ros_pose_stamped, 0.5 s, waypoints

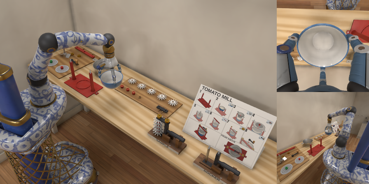R 288 -363 1023, 0 -1 -100, 72 69 -1, 130, tips 0 -75 148, 62 35 147, -63 36 147. Base. Camera -864 -1056 1987, 71 32 -63, 40 -91 0
pose: {position: {x: 0.2882, y: -0.3628, z: 1.0228}, orientation: {x: 0.392, y: 0.920, z: -0.007, w: 0.000}}
gripper: {position: 0.1300}
thumb: {thumb_x: 0.0000, thumb_y: -0.0747, thumb_z: 0.1478}
index: {index_x: 0.0618, index_y: 0.0354, index_z: 0.1473}
middle: {middle_x: -0.0634, middle_y: 0.0363, middle_z: 0.1466}
base: {forward: 0.0000, left: 0.0000, turn_left: 0.000}

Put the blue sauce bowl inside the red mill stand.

pose: {position: {x: 0.3443, y: -0.1853, z: 1.0720}, orientation: {x: 0.397, y: 0.918, z: -0.005, w: 0.001}}
gripper: {position: 0.1156}
thumb: {thumb_x: 0.0000, thumb_y: -0.0524, thumb_z: 0.1513}
index: {index_x: 0.0298, index_y: 0.0180, index_z: 0.1483}
middle: {middle_x: -0.0299, middle_y: 0.0169, middle_z: 0.1482}
